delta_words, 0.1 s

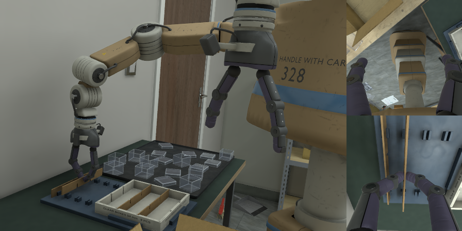R -232 370 895, 0 100 0, 91 0 -41, 0, tips 0 -7 146, 0 8 146. L 113 108 491, 0 100 0, -54 0 84, 126, tips 0 75 146, 0 -74 147. Base. Camera 422, 1 19 98, 100 -8 0

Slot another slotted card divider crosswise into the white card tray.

R right 8 up 22 near 4 ccw 4t500511495i500485493 L right 0 tipaway 0 B500500500
